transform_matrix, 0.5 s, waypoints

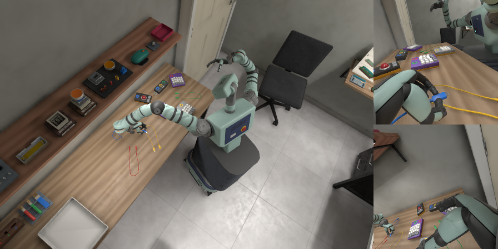R 438 -97 302, -27 92 -29, 94 18 -30, 81, tips 13 -10 103, 18 89 104, 3 90 105. L 370 510 46, -54 -31 -78, -49 87 0, 3, tips 15 -27 90, 15 -48 92, 5 -38 53. Base. Camera -274 808 1533, 32 -35 -88, -57 -81 12
right matrix: 0.226 0.936 -0.269 0.438 0.348 0.180 0.920 -0.097 0.910 -0.301 -0.285 0.302; gripper: 0.081; thumb: 0.013 -0.010 0.103; index: 0.018 0.089 0.104; middle: 0.003 0.090 0.105
left matrix: -0.680 -0.493 -0.543 0.370 -0.387 0.870 -0.306 0.510 0.623 0.002 -0.782 0.046; gripper: 0.003; thumb: 0.015 -0.027 0.090; index: 0.015 -0.048 0.092; middle: 0.005 -0.038 0.053
base: 0.000 0.000 0.000

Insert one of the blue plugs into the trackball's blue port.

right matrix: 0.226 0.937 -0.268 0.439 0.348 0.179 0.920 -0.098 0.910 -0.301 -0.285 0.303
left matrix: -0.799 -0.552 -0.237 0.452 -0.540 0.833 -0.121 0.481 0.264 0.031 -0.964 0.118; gripper: 0.000; thumb: 0.016 -0.035 0.087; index: 0.017 -0.041 0.088
